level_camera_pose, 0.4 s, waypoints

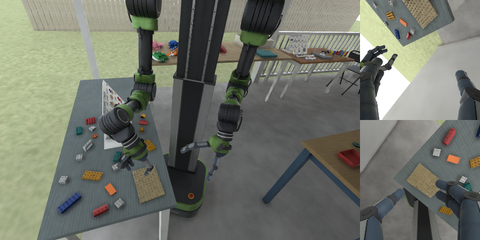R -119 607 398, 0 100 0, -92 0 39, 56, tips 0 -37 146, 12 36 147, -12 36 147. L 112 572 414, -69 66 -30, 71 54 -45, 126, tips 0 75 145, 12 -74 147, -12 -74 147. Base. Camera 879, 5 65 76, 100 -8 0
R470652349500600500408500539056t500500500i500500500m500500500 L528643354431566470571554455126t500500500i500500500m500500500 B500500500

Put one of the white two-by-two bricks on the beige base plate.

R441668371500600499403500524056i500500499m500500499
